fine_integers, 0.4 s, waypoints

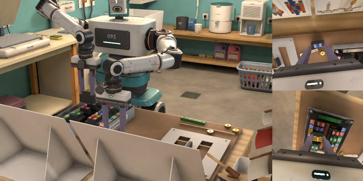R 394 11 149, 0 0 -100, -10 100 0, 41. L 597 276 97, 0 0 -100, 7 -100 0, 58. Base. Camera 1746 979 749, -83 -44 -34, -46 89 -1
39398,1081,14934,-1556,31349,-60,4115,59682,27577,9709,31372,1155,40,5820,0,0,0

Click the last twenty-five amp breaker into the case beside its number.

39509,1560,14835,-187,31421,66,3139,59696,27550,9745,31369,1157,44,5820,-2,1,0
